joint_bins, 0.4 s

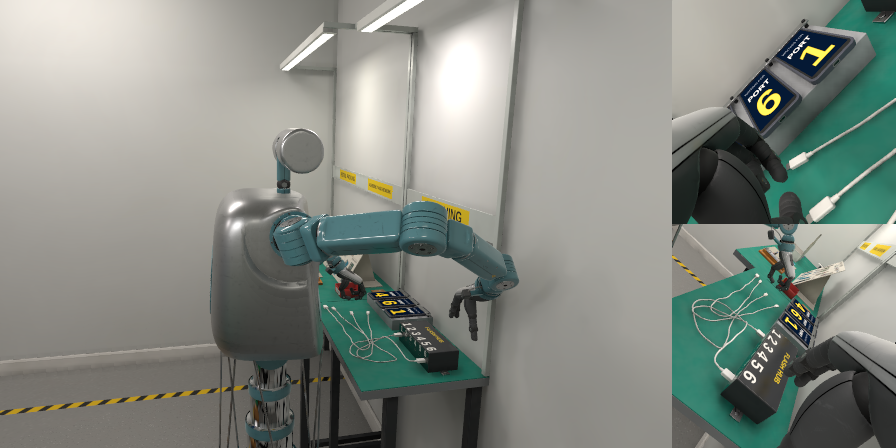R joints -65 136 41 81 165 -53 -95, 488 -230 211, 0 12 -99, 1 99 12, 96, tips 15 -12 123, 21 106 124, 4 106 125. L joints -10 19 26 117 -144 75 163, 363 404 54, 0 0 -100, -100 7 0, 5, tips 17 -33 107, 18 -61 108, 6 -44 74. Torso joints 404. Base. Camera -129 -1305 706, 23 95 -19, 97 -23 2

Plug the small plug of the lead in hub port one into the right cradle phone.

128 128 128 128 128 128 128 255 128 128 128 128 128 128 128 128 128 125 118 120 114 120 108 118 13 128 128 128 128 128 128 128 128 128 128 128 128 128
